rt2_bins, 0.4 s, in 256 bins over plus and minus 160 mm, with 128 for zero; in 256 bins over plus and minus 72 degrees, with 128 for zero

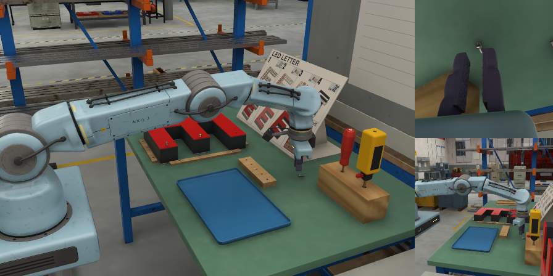R 787 46 42, 3 0 -100, 38 92 1, 16. Base. Camera 127 -834 622, 35 84 -42, 92 -38 1

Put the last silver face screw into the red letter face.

0 130 127 113 123 115 137 199 128 128 128
